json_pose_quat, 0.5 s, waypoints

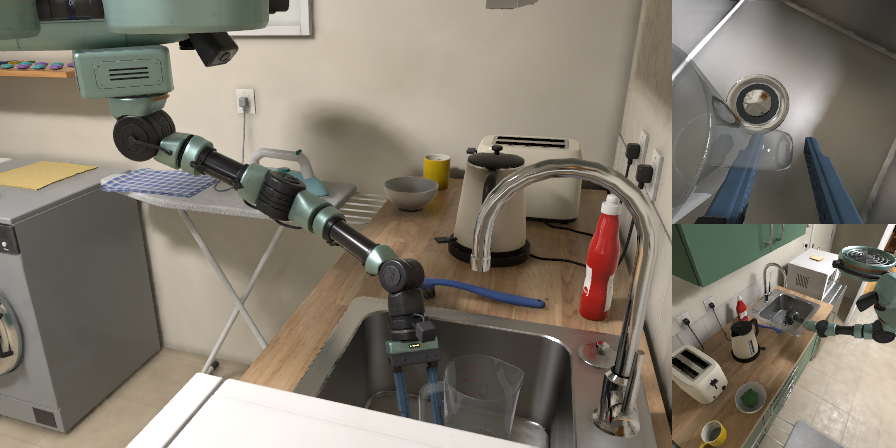R 364 -562 806, -11 -49 -86, -96 29 -4, 40. Camera -61 -1167 1447, 39 85 -37, 91 -42 -2
{"arm": {"position": [0.364, -0.562, 0.806], "rotation": [0.198, 0.570, -0.779, 0.171], "gripper": 0.040}}

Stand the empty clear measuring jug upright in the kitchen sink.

{"arm": {"position": [0.367, -0.540, 0.847], "rotation": [0.179, 0.574, -0.784, 0.156]}}
